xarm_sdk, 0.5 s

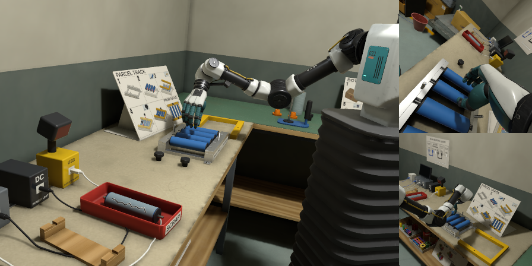R 533 -346 106, 5 9 -99, 47 88 10, 42, tips 15 18 124, 21 75 125, 4 76 125, -12 76 122, -27 77 109. Base. Camera 828 900 479, -23 -92 -30, -97 21 10
arm.set_servo_cartesian([532.8, -346.3, 106.4, 174.1, -0.1, 151.9])
arm.set_gripper_position(372)
arm.move_thumb(15.1, 18.1, 124.5)
arm.move_index(21.2, 74.8, 125.2)
arm.move_middle(4.2, 75.6, 125.3)
arm.move_ring(-12.4, 75.8, 121.7)
arm.move_little(-27.4, 77.3, 109.4)
base.move(0.0, 0.0, 0.0)

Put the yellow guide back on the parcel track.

arm.set_servo_cartesian([530.9, -345.1, 108.5, 174.1, -0.1, 151.9])
arm.set_gripper_position(375)
arm.move_thumb(14.9, 18.3, 124.5)
arm.move_index(21.2, 74.7, 125.2)
arm.move_middle(3.6, 75.6, 125.3)
arm.move_ring(-12.4, 75.3, 121.7)
arm.move_little(-27.5, 77.0, 109.3)
base.move(5.9, -5.9, 0.4)
